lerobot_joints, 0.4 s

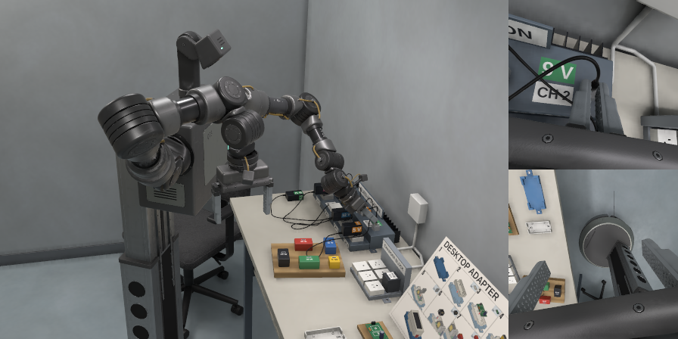R joints 160 53 -123 136 -81 45 -145, 330 -350 501, 0 0 -100, -77 -64 0, 110. L joints 62 61 -104 104 -8 -52 129, 564 426 101, 70 17 -69, 42 -88 21, 8. Torso joints 853. Base. Camera 716 -1465 1179, -28 86 -43, 95 31 1
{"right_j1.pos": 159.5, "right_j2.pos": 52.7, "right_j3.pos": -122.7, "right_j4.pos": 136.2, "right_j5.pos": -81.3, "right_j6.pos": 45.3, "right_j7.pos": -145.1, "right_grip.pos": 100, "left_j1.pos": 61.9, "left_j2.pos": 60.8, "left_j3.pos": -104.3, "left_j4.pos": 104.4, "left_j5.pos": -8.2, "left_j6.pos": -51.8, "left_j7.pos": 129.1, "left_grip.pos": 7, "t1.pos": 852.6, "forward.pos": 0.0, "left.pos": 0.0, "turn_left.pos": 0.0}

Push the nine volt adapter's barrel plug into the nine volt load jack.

{"right_j1.pos": 159.5, "right_j2.pos": 52.5, "right_j3.pos": -122.6, "right_j4.pos": 136.2, "right_j5.pos": -81.2, "right_j6.pos": 45.3, "right_j7.pos": -144.8, "right_grip.pos": 100, "left_j1.pos": 63.2, "left_j2.pos": 55.2, "left_j3.pos": -100.2, "left_j4.pos": 102.8, "left_j5.pos": -29.1, "left_j6.pos": -60.5, "left_j7.pos": 136.9, "left_grip.pos": 0, "t1.pos": 852.5, "forward.pos": 0.0, "left.pos": 0.0, "turn_left.pos": 0.0}
